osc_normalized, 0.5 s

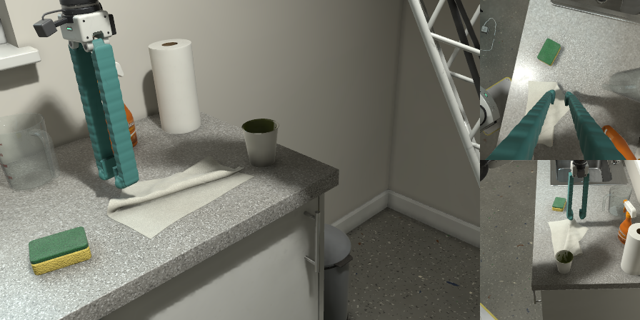R 822 -178 985, -1 1 -100, 78 -62 -1, 36. Camera 462 619 1418, 12 -88 -46, -99 -10 -7

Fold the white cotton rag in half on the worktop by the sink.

[0.088, -0.143, -0.028, 0.005, 0.000, 0.024, 0.63]
